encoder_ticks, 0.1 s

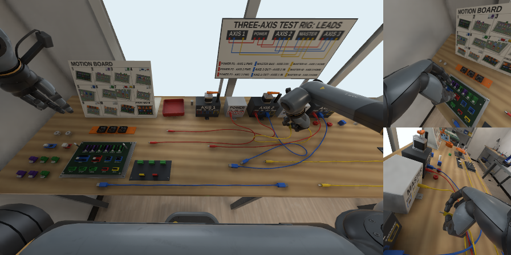R joints 51 82 -62 84 -124 86 -48, 549 -500 47, 25 -3 -97, -31 -95 -6, 0, tips 15 36 107, 25 56 110, 6 44 64, -14 43 57. L joints 118 121 -103 117 -95 93 -98, 421 401 284, -1 -25 -97, -41 -88 23, 20, tips 16 -28 124, 25 -65 124, 6 -65 124, -13 -41 66. Torso joints 650. Base. Camera 126 1 558, 62 0 -78, 1 -100 0
2623,2976,1346,3002,642,3022,1507,0,15,36,107,25,56,110,6,44,64,-14,43,57,3394,3427,878,3382,967,3111,938,20,16,-28,124,25,-65,124,6,-65,124,-13,-41,66,650,0,0,2048

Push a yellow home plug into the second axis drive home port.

2613,2950,1337,2976,627,3004,1513,1,16,41,106,25,52,108,6,44,64,-14,43,58,3394,3426,878,3382,967,3111,938,20,16,-28,124,25,-65,124,6,-65,124,-13,-41,66,650,0,0,2048
